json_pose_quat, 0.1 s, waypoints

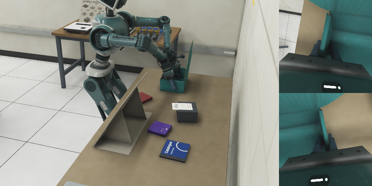R 514 -134 843, 45 -20 -87, 0 -98 22, 20. L 518 116 829, 45 21 -87, -1 -97 -24, 32. Base. Camera 740 -1987 1757, -22 86 -46, 97 25 1
{"right": {"position": [0.514, -0.134, 0.843], "rotation": [0.107, 0.967, 0.023, 0.229], "gripper": 0.020}, "left": {"position": [0.518, 0.116, 0.829], "rotation": [0.119, -0.966, 0.033, -0.229], "gripper": 0.032}, "base": [0.000, 0.000, 0.000]}

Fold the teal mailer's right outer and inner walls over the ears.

{"right": {"position": [0.515, -0.135, 0.834], "rotation": [0.117, 0.966, 0.022, 0.230], "gripper": 0.019}, "left": {"position": [0.517, 0.118, 0.822], "rotation": [0.115, -0.967, 0.029, -0.227]}, "base": [0.001, 0.000, 0.000]}
